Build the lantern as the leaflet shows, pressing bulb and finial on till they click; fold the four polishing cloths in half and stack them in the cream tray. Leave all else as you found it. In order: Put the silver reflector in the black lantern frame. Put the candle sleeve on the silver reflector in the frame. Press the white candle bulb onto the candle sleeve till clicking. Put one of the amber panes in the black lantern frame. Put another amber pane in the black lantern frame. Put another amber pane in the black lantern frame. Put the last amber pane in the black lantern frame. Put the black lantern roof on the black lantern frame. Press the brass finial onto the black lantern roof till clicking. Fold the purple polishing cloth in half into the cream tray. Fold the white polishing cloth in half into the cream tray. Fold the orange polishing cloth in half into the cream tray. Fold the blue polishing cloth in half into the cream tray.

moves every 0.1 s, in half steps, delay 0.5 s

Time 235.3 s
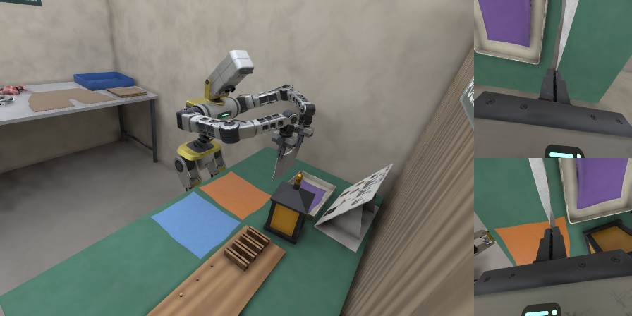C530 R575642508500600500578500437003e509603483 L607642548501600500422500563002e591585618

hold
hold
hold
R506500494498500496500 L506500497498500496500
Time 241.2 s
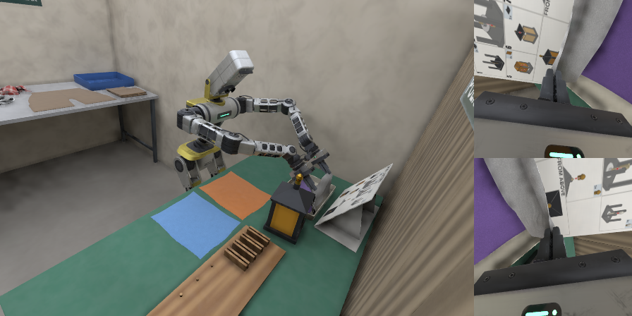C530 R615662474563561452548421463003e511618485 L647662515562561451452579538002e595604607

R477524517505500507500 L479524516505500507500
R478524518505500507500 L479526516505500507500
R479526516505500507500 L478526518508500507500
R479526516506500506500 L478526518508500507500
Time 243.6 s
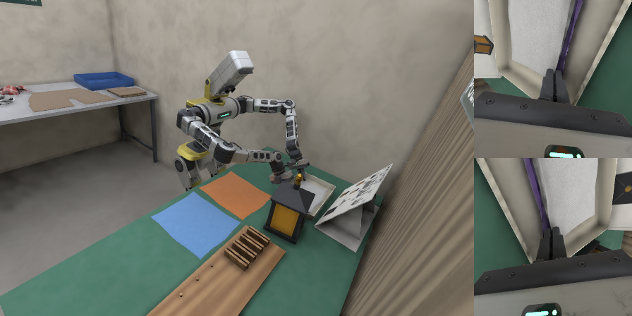C530 R593687491546582465565442450003e505626479 L625687531546582465436558550002e596607614

hold
R495490504501500503500 L495490504502500501500
R489480507502500504500 L488480509502500504500
R483468513505500507500 L483466513505500507500
R480460514508500509500 L480460514508500509500
R484460512510500510500 L482462511507500511500
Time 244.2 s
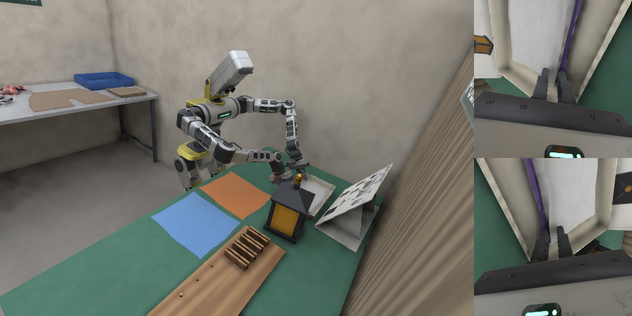C530 R593687491546582465565442450016e505626479 L625687532546582465436558550016e596607614

R488470509507500511500 L486470508507500511500
R493480508504500509500 L492480507507500508500
R495488504504500505500 L495488504504500505500
L499494502
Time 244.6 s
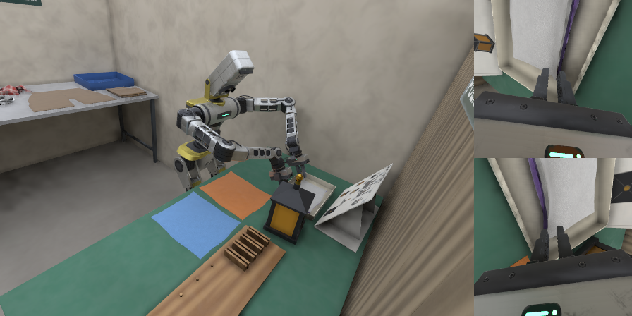C530 R590681493542585468567447448016e504623478 L622681534542585468433553553016e596602617

R500498500
hold
R500500500
R498500499499500502537 L498500499500500500536
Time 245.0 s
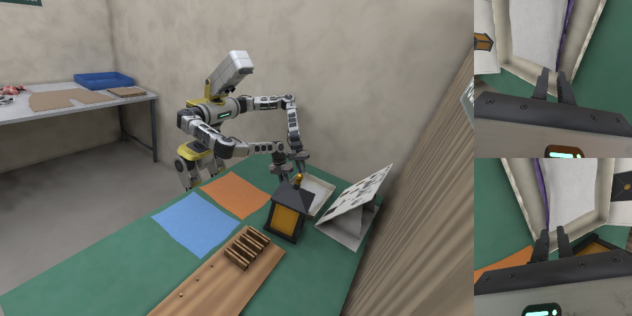C530 R588676495537589472570454446016e504620478 L620676536536589472430546555016e595599618

R487496499502500504500 L487496499502500504500
R472490500506500506500 L472492500506500506500
R454484499507500508500 L453484498508500509500
R441482499508500514500 L439480498511500513500
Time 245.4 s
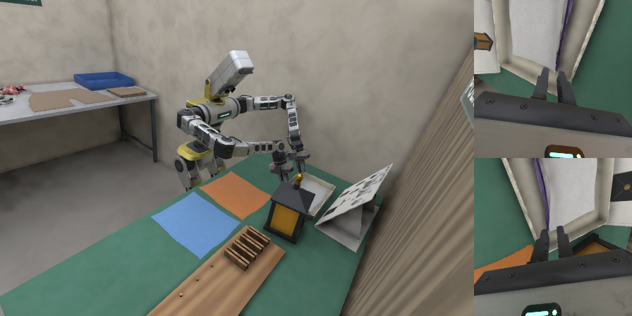C530 R588676495537589473570454446016e504620478 L620676536536589472430546555016e595599618

R427480495512502516500 L427480495512500516500e494476478
R418484490513502517500 L417484492512500516500e493478468
R413494483512500516500 L415494484511502513500e492484461
R413504476509500512500 L415504475509502512500
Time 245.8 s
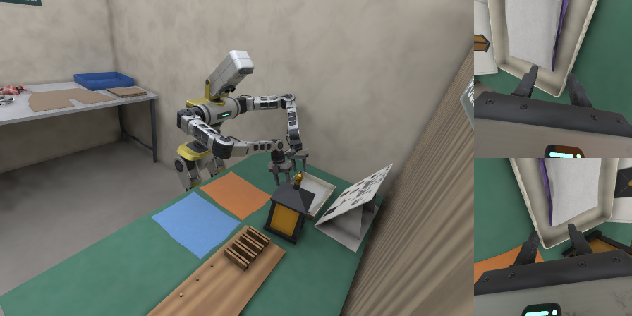C530 R582674495533591476572459444053e501618475 L614674536532591475428541556052e595598616

R412508473509502512500 L416508470509502512500
R412510473509504512500 L416510470509502512500
R415510472507504511500 L417512471507502511500
R415510472507502511500 L416512470507502511500
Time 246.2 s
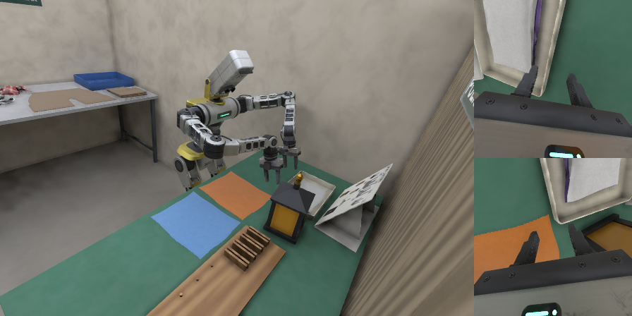C530 R565670493522596484576473441053e490616467 L597671534522596483425528560052e593593610

R413510471509502512500 L416510470508502509500
R413512471509502512500 L416510470508502509500e477502439
R415512472507502511500 L417510471507502511500e473504439
R415512472507502511500 L418510470507502511500
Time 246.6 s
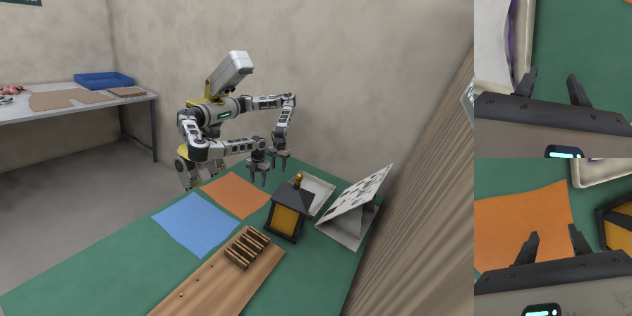C530 R546672487514598489576483438053e474617460 L578673527514599489424517562052e591594598

R419518472508502509500 L423518470507502508500
R426528472506502506500 L429528471505502507500
R442540476502500504500 L443540475
R462544481501500503500 L461546480
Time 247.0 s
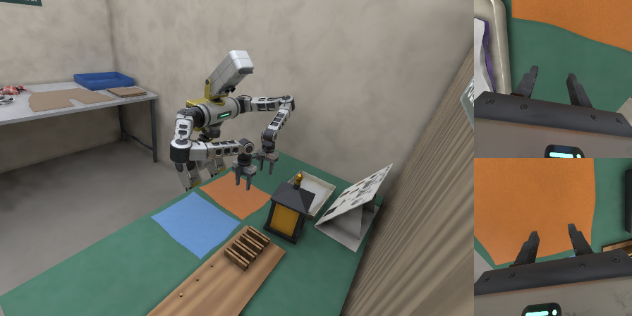C530 R527675481506600496576493436053e457618457 L560675521506600496424507564052e586594584

R481542489 L481544489500500500500
R492536493e499504502 L494536494
R498526499 L498526499
R500516500 L500516500
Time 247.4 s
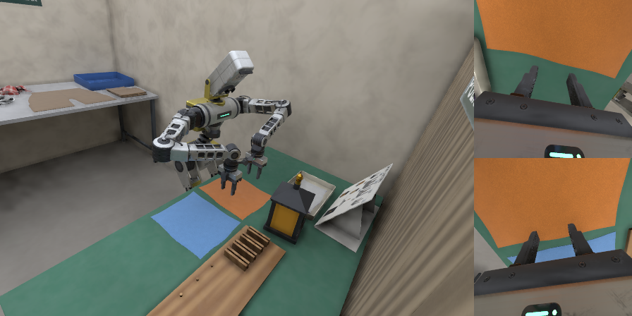C530 R511681475501600500576499435053e441619457 L544681515501600500424501565052e579600572

R500510500 L500508500
hold
hold
hold
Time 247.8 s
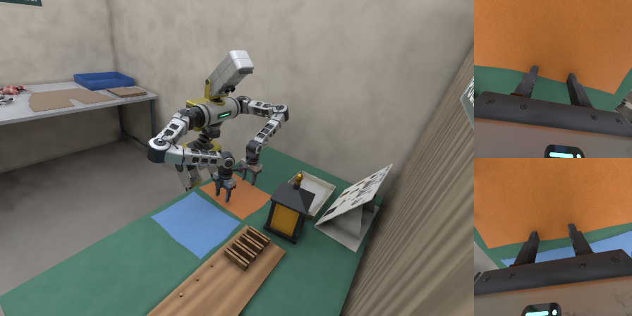C530 R508688474500600500576500435053e439621458 L541689513501600500424501565052e577604568

R499504502 L503506499
R501514503 L503516499
R501518503 L503520499
R500512500 L501514498
hold
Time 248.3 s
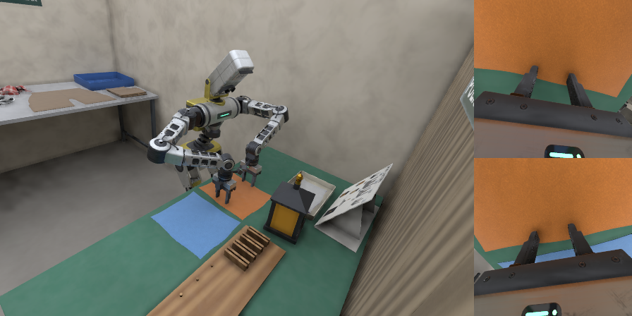C530 R508690474500600500576500435053e439621458 L541690513501600500424501565052e577605568

R500508500
L502508501
hold
hold
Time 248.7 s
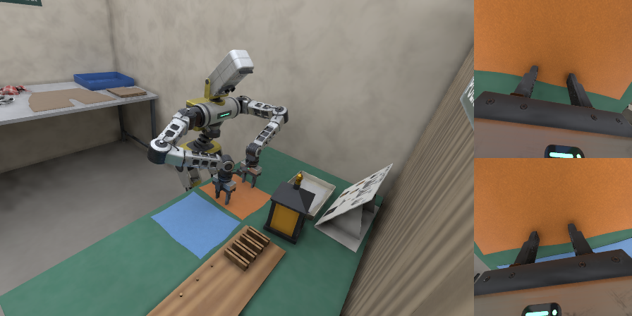C530 R508692474501600500576499435053e439622458 L542692513501600500424501565052e577606568

hold
R500506500500500500497 L501508498500500500497
R500506500500500500508 L501506498500500500508
R500506500501500498497 L500506500500500500508
hold
L502508501500502500508
R501506498500500500497
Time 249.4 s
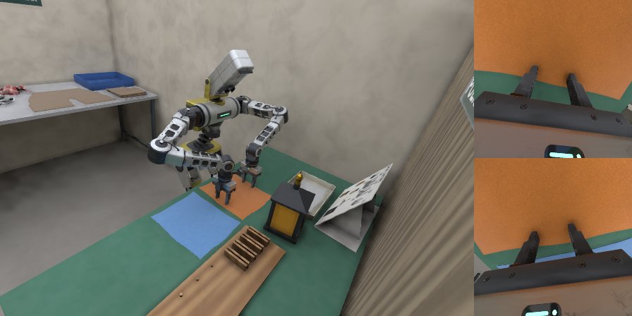C530 R508692474500600500576500435050e440622458 L542692513500600500424500565051e577606568

L502508501500500500508
R501506498500500500497
L503508499500500500508
R501506498500500500497
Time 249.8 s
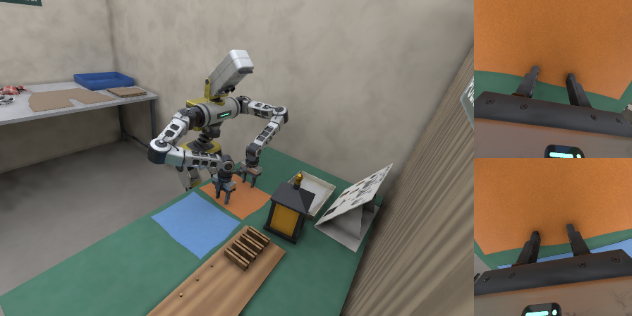C530 R508692474500600500576500435048e439622458 L542692513500600500424500566049e577606568

L502508501500500500508
R501506498500500500497
L500508500501500498508
R499506497501500498497
